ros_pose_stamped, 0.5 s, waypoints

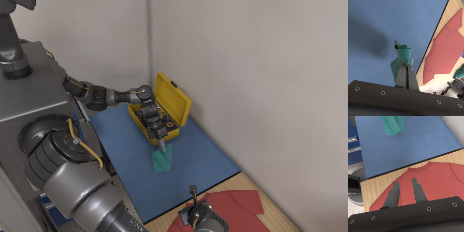R 435 -276 156, 24 57 -79, 97 -17 17, 30. L 498 51 149, 7 -48 -87, 10 -87 49, 2. Base. Camera 88 -672 1072, 41 64 -65, 85 -52 3
right_pose: {position: {x: 0.4347, y: -0.2763, z: 0.1560}, orientation: {x: -0.705, y: -0.630, z: -0.293, w: 0.140}}
right_gripper: {position: 0.0303}
left_pose: {position: {x: 0.4979, y: 0.0505, z: 0.1492}, orientation: {x: 0.966, y: 0.055, z: 0.020, w: 0.251}}
left_gripper: {position: 0.0024}
base: {forward: 0.0000, left: 0.0000, turn_left: 0.000}

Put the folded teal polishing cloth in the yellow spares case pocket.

right_pose: {position: {x: 0.4346, y: -0.2766, z: 0.1558}, orientation: {x: -0.706, y: -0.630, z: -0.293, w: 0.140}}
left_pose: {position: {x: 0.5086, y: 0.1193, z: 0.1934}, orientation: {x: 0.885, y: 0.322, z: 0.118, w: 0.314}}
left_gripper: {position: 0.0000}
